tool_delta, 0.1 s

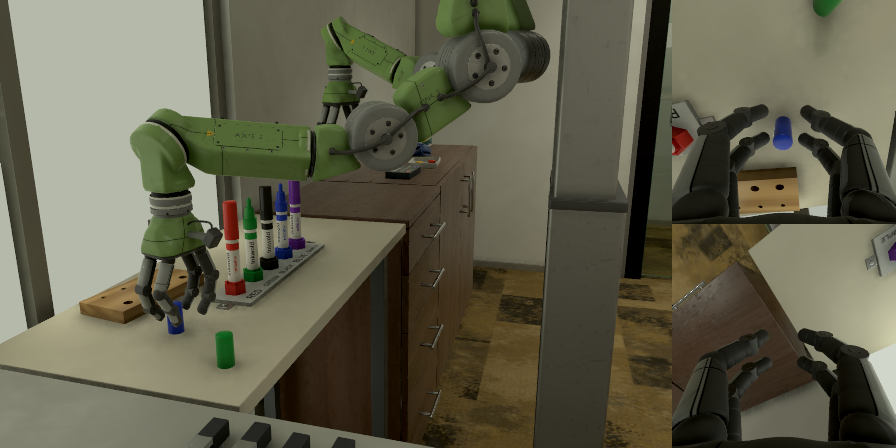R 10 193 1560, 0 100 0, -76 0 -65, 31, tips 19 -24 147, 18 24 146, -18 23 147, -18 -23 146. L -243 356 873, 0 100 0, -56 0 -83, 35, tips 19 26 147, 18 -25 147, -18 -25 146, -18 26 146. Base. Camera 398, -1 25 97, 100 2 0

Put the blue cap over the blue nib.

R500500500500500500499t500501499i500500500m500500500r500500500 L500499504500500500499t500500499i500500500m500500500r500500500 B500500500
